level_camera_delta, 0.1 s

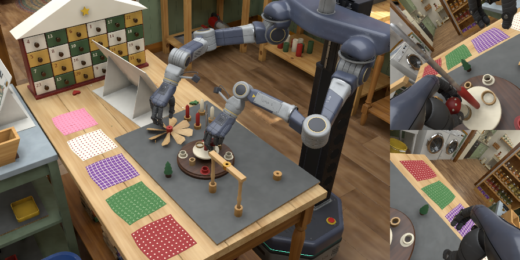R -114 983 1394, 1 100 -1, -62 0 -79, 47, tips 15 16 125, 24 78 125, 7 78 125, -10 40 66, -22 39 60. L 67 1056 1329, -9 100 4, 72 4 70, 15, tips 14 -30 124, 24 -60 126, 6 -60 124, -10 -43 56, -22 -42 50. Base. Camera 1166, 0 60 80, 100 0 0

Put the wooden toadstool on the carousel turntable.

R500500500500500500499t500500500i500501500m500500500r500501500l500500500 L500503500494500498485t501488497i498508498m501503499r500500500l501501501
